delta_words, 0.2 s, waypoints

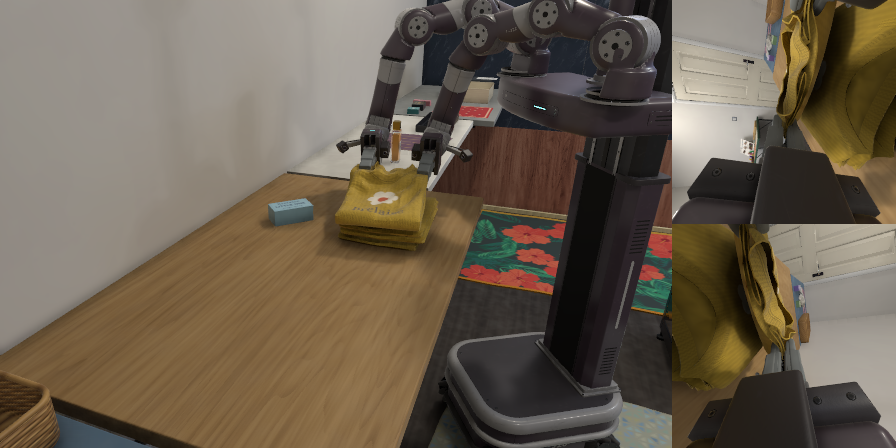R 72 378 1203, -20 25 -95, -7 -97 -24, 8. L 208 381 1170, -32 25 -91, 6 97 25, 8. Base. Camera 504, 0 40 92, 100 0 0

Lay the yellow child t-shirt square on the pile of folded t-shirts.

R right 2 down 12 away 8 tipaway 1 close 3 L right 2 down 12 away 8 tipaway 2 tipright 1 close 3 B500500500
